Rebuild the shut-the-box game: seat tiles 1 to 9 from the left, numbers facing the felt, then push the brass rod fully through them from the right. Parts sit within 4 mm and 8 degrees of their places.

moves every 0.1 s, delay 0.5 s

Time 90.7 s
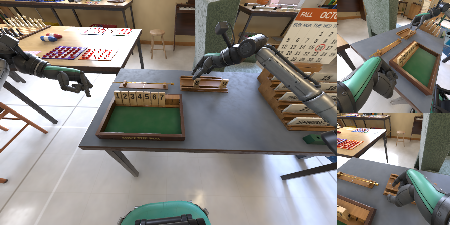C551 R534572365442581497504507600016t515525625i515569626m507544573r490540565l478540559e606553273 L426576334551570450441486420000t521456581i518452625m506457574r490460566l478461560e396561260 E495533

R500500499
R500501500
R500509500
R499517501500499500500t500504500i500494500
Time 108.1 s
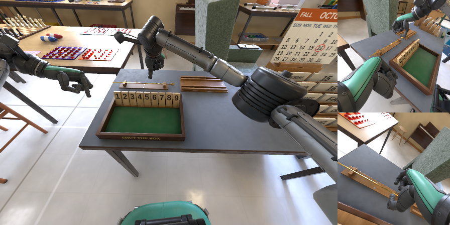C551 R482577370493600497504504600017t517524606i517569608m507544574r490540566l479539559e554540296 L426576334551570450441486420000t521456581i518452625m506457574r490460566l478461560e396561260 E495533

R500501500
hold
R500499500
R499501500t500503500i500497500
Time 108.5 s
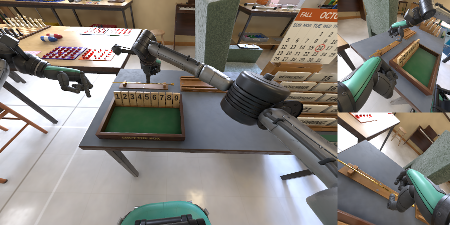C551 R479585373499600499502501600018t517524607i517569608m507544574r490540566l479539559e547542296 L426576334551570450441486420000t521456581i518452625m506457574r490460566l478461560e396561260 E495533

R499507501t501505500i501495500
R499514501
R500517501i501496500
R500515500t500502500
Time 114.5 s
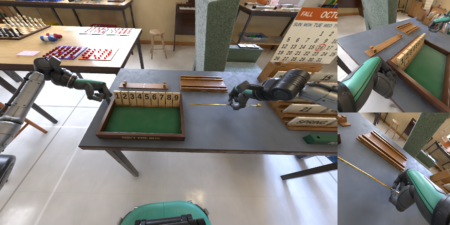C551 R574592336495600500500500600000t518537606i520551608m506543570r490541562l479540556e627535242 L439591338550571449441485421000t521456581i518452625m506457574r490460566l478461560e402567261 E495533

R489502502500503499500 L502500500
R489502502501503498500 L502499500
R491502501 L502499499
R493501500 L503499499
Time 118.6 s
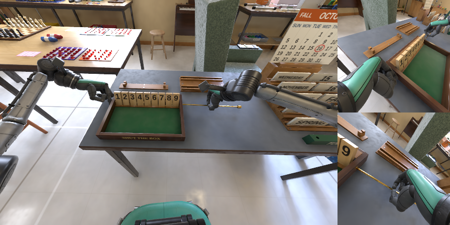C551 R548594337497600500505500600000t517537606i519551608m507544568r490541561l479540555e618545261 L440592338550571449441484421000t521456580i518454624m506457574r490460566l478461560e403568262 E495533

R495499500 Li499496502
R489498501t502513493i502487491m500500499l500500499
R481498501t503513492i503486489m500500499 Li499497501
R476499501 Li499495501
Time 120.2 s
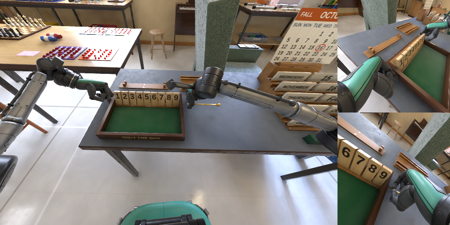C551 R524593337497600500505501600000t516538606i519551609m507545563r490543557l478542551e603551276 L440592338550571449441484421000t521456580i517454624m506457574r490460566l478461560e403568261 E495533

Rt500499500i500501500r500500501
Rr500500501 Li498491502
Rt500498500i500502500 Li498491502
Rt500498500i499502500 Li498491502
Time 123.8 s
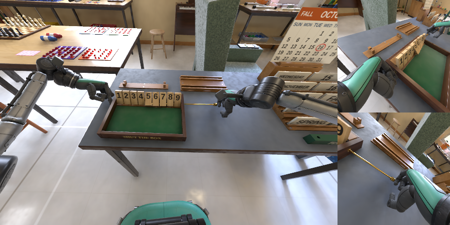C551 R561595331501600500501500600014t517527607i517567608m506544574r490540566l479539559e625539249 L441591338550571449441485421000t521456580i517452625m506457574r490460566l478461560e403568261 E495533

R492495495 L501499499
R492494493i500499499
R491493492
R488493492i501496498
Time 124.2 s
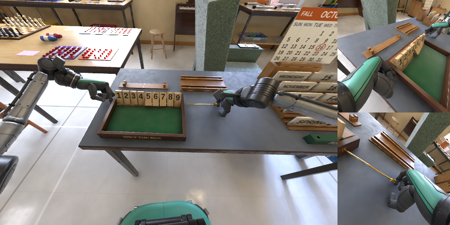C551 R561597333500600500504500600014t517527607i517567608m506544574r490540566l479539559e624540250 L442591338550571449441485421000t521456580i517452625m506457574r490460566l478461560e403568261 E495533

R482493495500499501500i501495498
R476494497i501494497 Li499495502
R472496499 L504498499500500499500i499494502
R469496499i502493496
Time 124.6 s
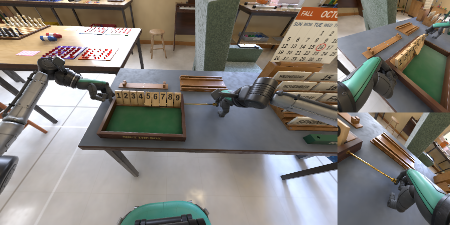C551 R559596332500600500504500600015t517527607i517570609m506544574r490540566l479539559e624541251 L442591338550571449441484421000t521456580i517453624m506457574r490460566l478461560e403568261 E495533

R469496499 Li498491504
R471496499i501494497 Li498491503
R472496500i501494497e486505520 Li498490504
R472496500 Li498487505
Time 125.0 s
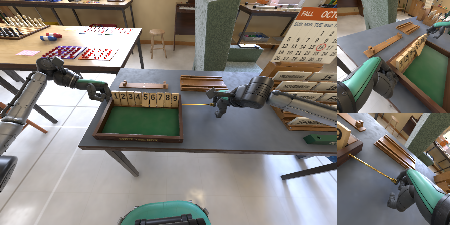C551 R556595330500600499506501600015t517527607i517570609m506544574r490540566l479539559e623542253 L440592338549571449441484421000t521457580i519461621m506457574r490460566l478461560e403568261 E495533

R472496500i501496497 Li498486505
R473497499 Li498486505
R474496500 Li497485505
R475496500i501497497 Li497484505
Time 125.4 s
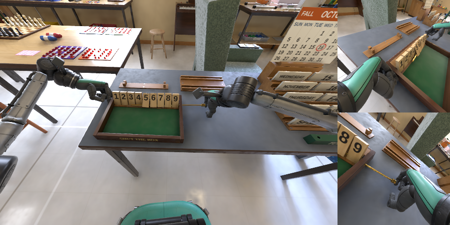C551 R544595330500600499505501600013t517527607i517566608m506544574r490540566l479539559e618546260 L441592338549571449441484421000t521456581i519460621m506457574r490460566l478461560e403568261 E495533

R479496500 Li497483505
R483497500 Li497483505
R486497500i501498498 Li497482505
R487497500 Li497481505
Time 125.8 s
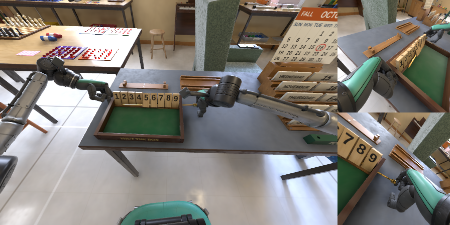C551 R535595330500600499505501600013t517527607i517565607m506544574r490540566l479539559e613548267 L441592338550571449441484421000t521456580i518458622m506457574r490460566l478461560e403568261 E495533

R487497500 Li497481505
R488497500i500499499 Li497480505
R488497499
Li497480505
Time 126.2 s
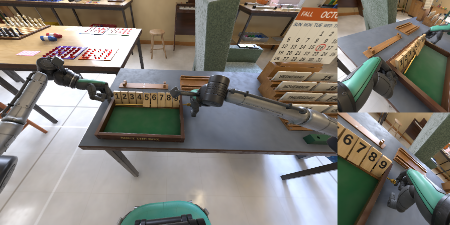C551 R529595331500600499505501600012t517527607i518565607m506544574r490540566l479539559e608551272 L441591338550571449441484421000t521456580i518457623m506457574r490460566l478461560e403568261 E495533

Li497479505
hold
R492498498 L506500500i497477506
R495498498 L504499499i497479506
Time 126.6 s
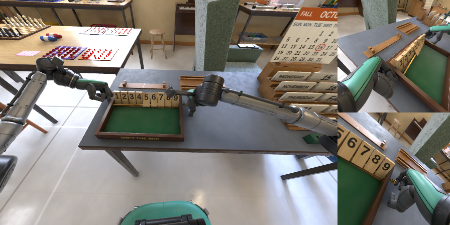C551 R526595331500600499506501600013t517527607i517566607m506544574r490540566l479539559e605552275 L440591338549571449441484420000t521456580i518456623m506457574r490460566l478461560e403568261 E495533

R499498498i501496498 L502499499i497479505
R503499499 L499499499i497481504
R506499499 L498498499500501500500i498485503
R507499502500498499500 L499491498i498487502
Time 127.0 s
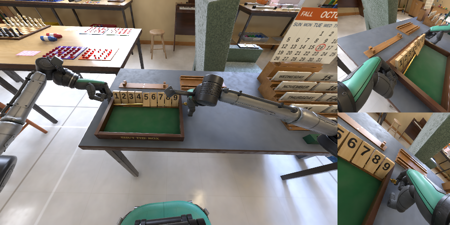C551 R526595331500600500506500600014t517527607i517568608m506544574r490540566l479539559e605552275 L440591338550571450442484420000t521456580i518455622m506457574r490460566l478461560e403568261 E495533

R507499505500497499500 L501485498i499489501
R505499509500496500500i500501501 L504482498i499493501
R503499511500495500500i499502502 L508485498i499495500
R501499512501495500500 L512490498i500497500
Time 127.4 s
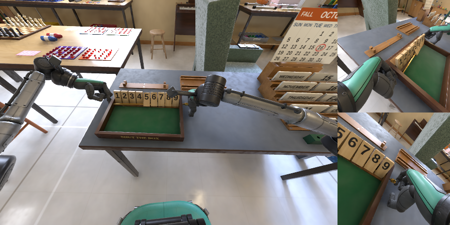C551 R527595331499600500505500600013t517527607i518566607m506544574r490540566l479539559e606552274 L439591338550570449441484421000t521456580i516447626m506457574r490460566l478461560e403568261 E495533

R501499511501496500500e500496501 L513496498i500499500
R501499507 L508501498i500501500
R500499503500499500500 Li501505499
hold
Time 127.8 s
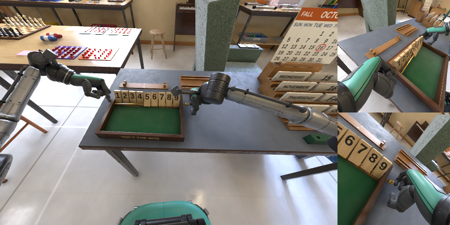C551 R529595334500600500500500600012t517527607i518565607m506544574r490540566l479539559e608551272 L439586337549571449441484421000t521456580i516444627m506457574r490460566l478461560e402567261 E495533

R500500499
Li500503499
hold
L500498500
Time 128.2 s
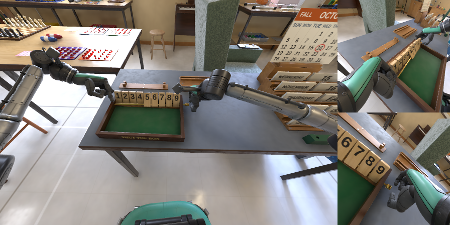C551 R530595338500600500496500600013t517527607i517566608m506544574r490540566l479539559e607550273 L443585337549571449441484421000t521456580i516447626m506457574r490460566l478461560e402567261 E495533

hold
R500499499
hold
hold
hold
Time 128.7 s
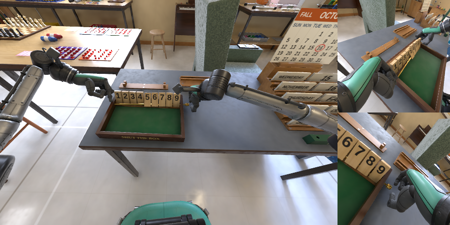C551 R530595337500600500495500600013t517527607i517566608m506544574r490540566l479539559e608550273 L443585337549570449441484421000t521456580i517452625m506457574r490460566l478461560e402567261 E495533

R496500499 L501501501500501500500
R492500498500501500500 L503504503500502500500
R490501498 L502505503
R491500499500501501500t500503500i500497500 L500504501
R495500499t500505500i501495500 L499505499i500499500
R498500500500501500500i501495500 L499506499i500499500
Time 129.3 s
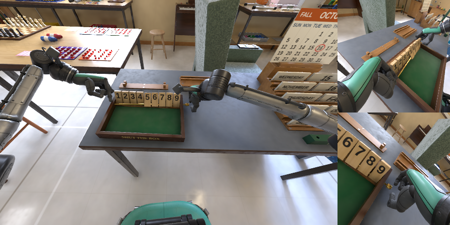C551 R530595337500600500495500600013t517527607i517566608m506544574r490540566l479539559e608550273 L443585337549570449441484421000t521456580i517452625m506457574r490460566l478461560e402567261 E495533

Rt500503500i501495500 Li500498501
Rt500502500i500495500 Li499496502
Rt500502500i500495500 Li499496501
Rt500503500i500494500
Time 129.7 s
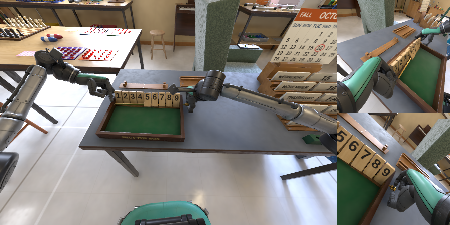C551 R526595337499600500496500600011t517529607i517565608m506544574r490540566l479539559e605551275 L444586338549570448439485422000t521456580i517454624m506457574r490460566l478461560e403567263 E495533

Rt501500499i501497498 Li499497501
Rt501505496i502494495m500500498r500500498l500501498 Li498494502
Rt501509494i502490493m500500497r500500497l500500497
R499499501t501510495m500500497r500500497 Li499495502
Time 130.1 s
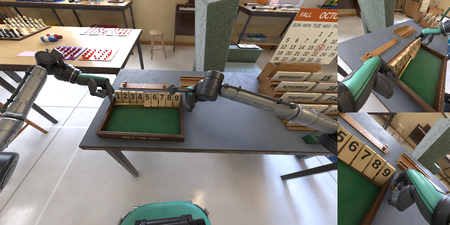C551 R526595337500600500497500600004t517533607i518559608m506544574r490540566l479539559e605551275 L444586338549570449439485422000t521456580i518455623m506457574r490460566l478461560e403567263 E495533

Rt501511495i502489494m500500497r500500497l501500498 Li498493502
Ri502489494m500500497r500500497l501501498
Rm500500497l501501498 Li498492502
Rm500500497r500501497l500500498
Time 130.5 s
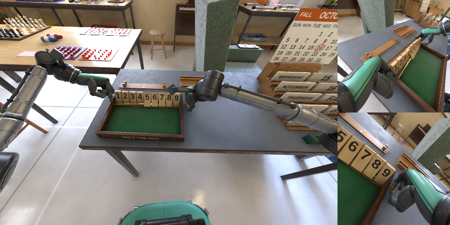C551 R526595337500600500497500600002t518534606i519557608m506544573r490540565l479539558e605551275 L444586338549570448439485422000t521456580i518456623m506457574r490460566l478461560e403567263 E495533

R500499500 Li498491503
R503499500m500500497r500501497l500500498 Li498489503
R507499500 Li498490503
R511499500m500500497r500501498l500501498
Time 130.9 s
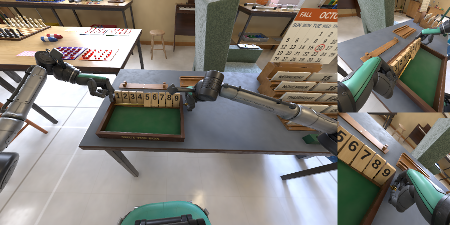C551 R526595337500600500497500600001t518534606i519556608m506544569r490540561l479540555e605551275 L444586338549570449439485422000t521456580i518455623m506457574r490460566l478461560e403567263 E495533

R514499500 Li498494502
R515499501 Li497489503
R515500501500501500500m500501499r499501499l500501499 Li499495502
R515500501 Li498491502
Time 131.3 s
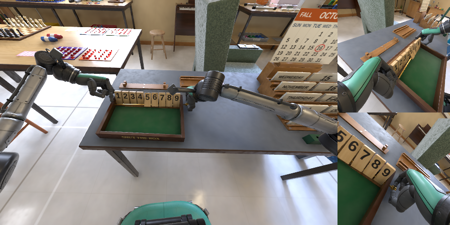C551 R526595337499600500497500600001t518535606i519556608m506544566r490541558l479540553e605551275 L444586338549570448439485422000t521456580i518454624m506457574r490460566l478461560e403567263 E495533

R516500501 Li498493502
R516500502 Li499499500
R515500502 Li500501500
R514500501500501500500 Li500503500
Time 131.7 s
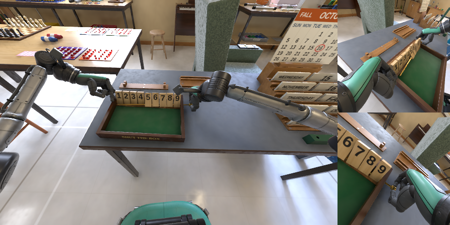C551 R531595337499600500497500600001t518534606i519556608m506544563r490542556l478541551e608550273 L444586338549570448439485422000t521456580i517452624m506457574r490460566l478461560e403567263 E495533

R511500501 Li500503500
R506500500 Li500501500
Li500501499
Li500501499
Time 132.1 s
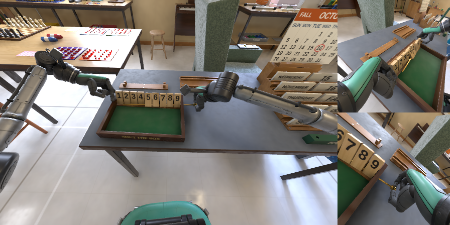C551 R536596337499600500497500600001t518535606i519556608m506545563r489543556l478542551e611549269 L444586338549570449439485422000t521456580i517452624m506457574r490460566l478461560e403567263 E495533

Li499498500
R506500500 Li499496501
R511500500 Li499495501
R516501500 Li499495501
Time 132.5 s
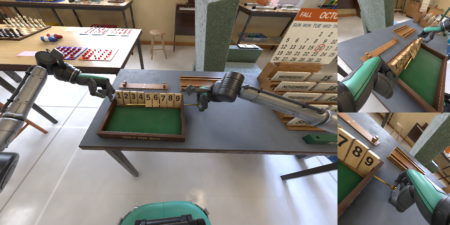C551 R539595337499600500498500600001t518535606i519556608m506545563r489543556l478542551e613549267 L444586338549570448439485422000t521456580i518457623m506457574r490460566l478461560e404567263 E495533

R519501500 Li499495501
R521501500 Li499494502
R522501500499501500500
R522501500 Li498493502
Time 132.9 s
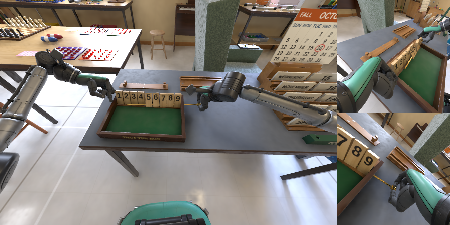C551 R540596337499600500498500600001t518535606i519556608m506545563r489543556l478542551e614548266 L444586338549570448439485422000t521457581i518457623m506457574r490460566l478461560e404567263 E495533

R523501500 Li499496501
R523501500
R523501500 Li499495501
R521501500500501500500 Li499495501
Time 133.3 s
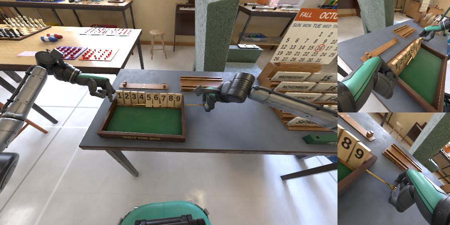C551 R546596337499600500498500600001t518535606i519556608m506545563r489543556l478542551e617547262 L444586338549570448439485422000t521457581i518456623m506457574r490460566l478461560e404567263 E495533

R520501499 Li498494502
R515500497500502500500 Li498494502
R509500495500503500500 Li498493502
R505499494500504499500 Li498492502
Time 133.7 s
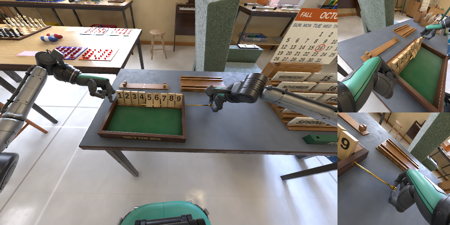C551 R555596336499600500498500600001t518535606i519556608m506545563r489543556l478542551e621544257 L444587338549570448439485422000t521457581i518456623m506457574r490460566l478461560e404567263 E495533

R503498494500504500500t500510496i502488493
R502498495500503500500 Li499496501
R501497496 Li500499500
R500497497500501500500
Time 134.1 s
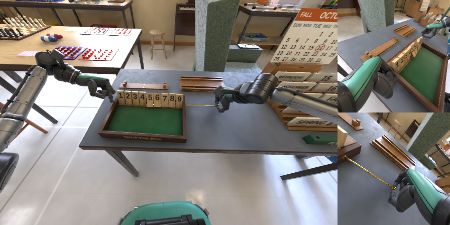C551 R560596336499600500499500600001t518535606i519556608m506545563r489543556l478542551e623542252 L444587338549570448439485422000t521456581i518454624m506457574r490460566l478461560e404567263 E495533

Li500499500
Li500498501
Li500498501
hold
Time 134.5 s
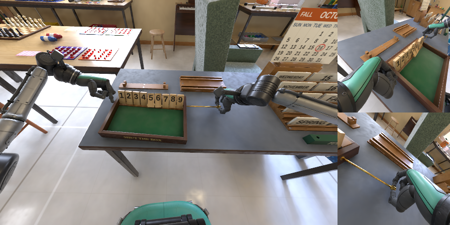C551 R561596334500600500505500600001t518534606i522556608m506545563r489543556l478542551e624541251 L444587337548570448439484422000t521456580i517451625m506457574r490460566l478461560e403567262 E495533

hold
hold
R500497499
Rt501511494
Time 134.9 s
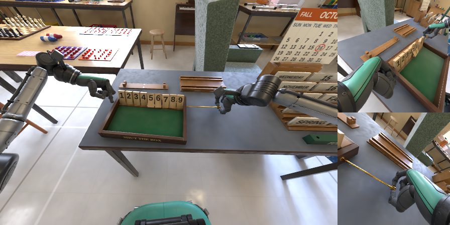C551 R561595333500600500506500600001t518534607i523556608m506545563r489543556l478542551e624541250 L444587337548570448439484422000t521456580i518454624m506457574r490460566l478461560e403567262 E495533

hold
hold
hold
hold
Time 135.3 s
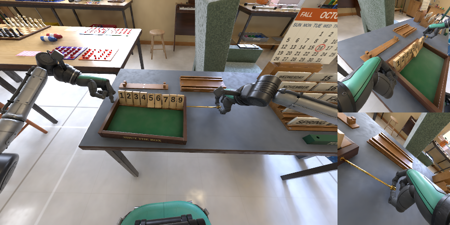C551 R561595333500600500506500600001t518534607i523556608m506545563r489543556l478542551e624541250 L444587337548570448439484422000t521456580i518452625m506457574r490460566l478461560e403567262 E495533

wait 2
R498499499 L499502502500502499500
L499505504500504499500
R497500499 L500508505500504499500
R497501499 L501508505500503500500
R496501499 L501507504
L502505503
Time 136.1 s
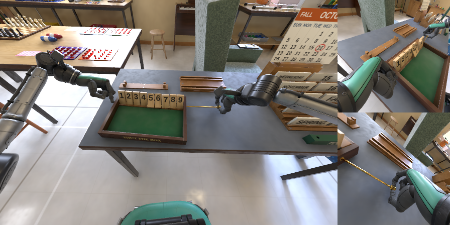C551 R561595333500600500505500600001t519534606i523556608m506545563r489543556l478542551e624541250 L444587337548570448439484422000t521456580i518452625m506457574r490460566l478461560e403567262 E495533

R497500498e500498501
R497500498t502511494e500498501 L501501500
R497500498e500499501 Li499498501
R497500498e499500502
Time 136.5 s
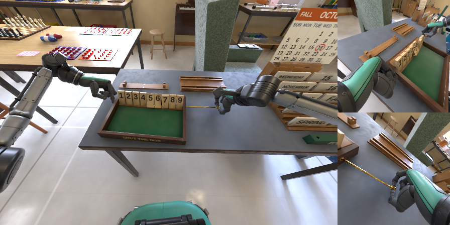C551 R561595333500600500506500600001t519534606i523556608m506545563r489543556l478542551e624541251 L443589339547570446436485425000t521456580i518452625m506457574r490460566l478461560e406566266 E495533

R497499498
R497499498 Li499497501
hold
Li499496501
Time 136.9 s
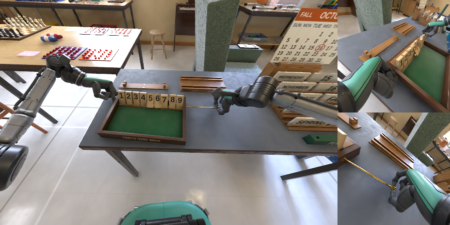C551 R560596333500600500506500600001t519534606i523556608m506545563r489543556l478542551e624541251 L444591340546570445435485425000t521456580i518454624m506457574r490460566l478461560e407566267 E495533

Li499496501
Li499495501
R499499499
R500499498
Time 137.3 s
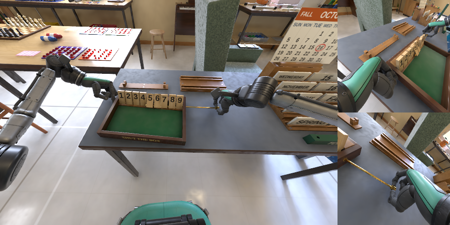C551 R559596332500600500506500600001t519534606i523556608m506545563r489543556l478542551e624541252 L444591340546570445435484425000t521456580i518454624m506457574r490460566l478461560e407566267 E495533

R502500498
R503500498t502511495i499488492
R503500498 Li498494502
R503500498 Li498494502
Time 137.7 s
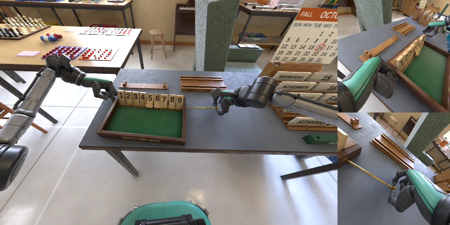C551 R559596332499600500506500600001t519534606i523556608m506545563r489543556l478542551e624541252 L444591340546570445435484425000t521456580i518454624m506457574r490460566l478461560e407566267 E495533

R503500499i502490494 Li498494502
R503499499
R502499499
R502500499
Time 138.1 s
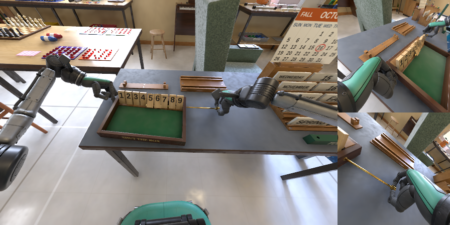C551 R560596332499600500505500600001t519534606i519556607m506545563r489543556l478542551e624540251 L444591340546570445435485425000t521456580i517454624m506457574r490460566l478461560e407566267 E495533

R502500499 Li499497501
hold
Li499498500
hold
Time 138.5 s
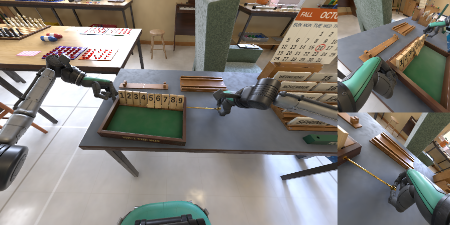C551 R561596331500600500505500600001t519534606i519556607m506545563r489543556l478542551e625540250 L444591340546570445435485425000t521456580i517451625m506457574r490460566l478461560e407566267 E495533

hold
Li499500500
Li500501500
R501500500
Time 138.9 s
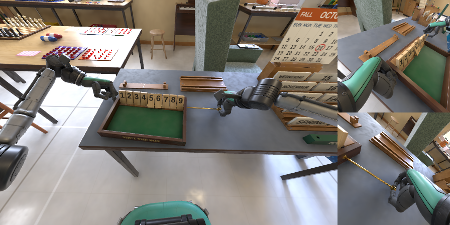C551 R561596331499600500505500600001t519534606i519556607m506545563r489543556l478542551e625540249 L444591340546570446435485425000t521456580i517450625m506457574r490460566l478461560e407566267 E495533

Li500502500
Li500503499
Li500502499
hold
Li500498501
R502500499 Li500498501
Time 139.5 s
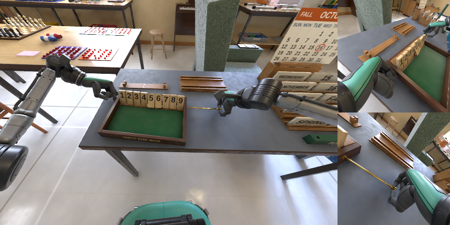C551 R561596331499600500505500600001t519534606i519556607m506545563r489543556l478542551e625540249 L444591340546570445435485425000t521456580i517450625m506457574r490460566l478461560e407566267 E495533

R504499498
R504499497
R505499497500501500500
R504500497500502500500
R502500496500502500500
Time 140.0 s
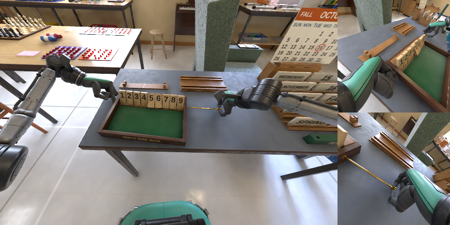C551 R561596331499600500505500600001t519534606i519556607m506545563r489543556l478542551e625540249 L444591340546570445435485425000t521456580i518454624m506457574r490460566l478461560e407566267 E495533

R501499496500502500500
R500499496500503500500
R500498496500503500500t501511495
R500498496500502500500
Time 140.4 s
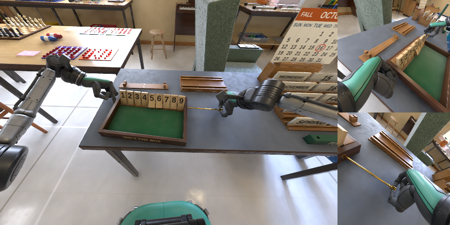C551 R563596330499600500506500600001t520534606i519556607m506545563r489543556l478542551e626539248 L444591340546570445435485425000t521456580i518452625m506457574r490460566l478461560e407566267 E495533

R500498496500502500500
R500498496500502500500
R500498497500502500500
hold
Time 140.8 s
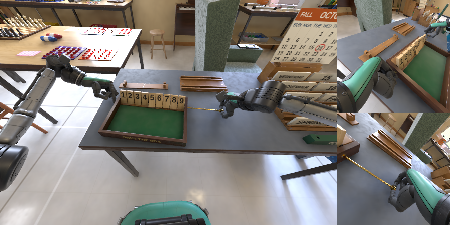C551 R563596328500600500509500600001t519534606i519556607m506545563r489543556l478542551e626539247 L444591340546570445435485425000t521456580i518452625m506457574r490460566l478461560e407566267 E495533

hold
hold
hold
hold
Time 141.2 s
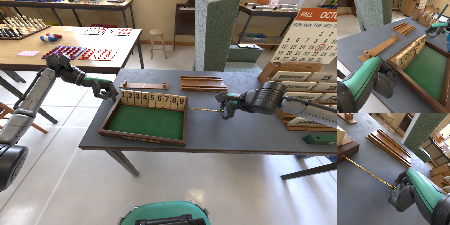C551 R563596327500600500512500599001t519534606i519556608m506545563r489543556l478542551e626538247 L444591340546570445435484425000t521456580i518452625m506457574r490460566l478461560e407566266 E495533

hold
hold
L499495498503498501500
L499490496506497502500
